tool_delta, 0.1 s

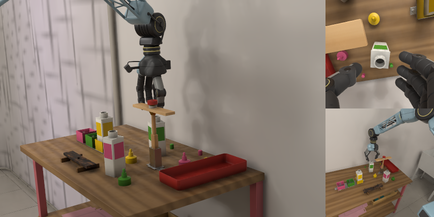R -44 329 1629, 0 100 0, -34 1 94, 69, tips 0 -47 176, 30 45 178, 0 45 178, -30 45 178. Camera 516, -1 21 98, 100 5 0

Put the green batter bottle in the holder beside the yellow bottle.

R499501511500500501501t500500500i500500500m500500500r500500500
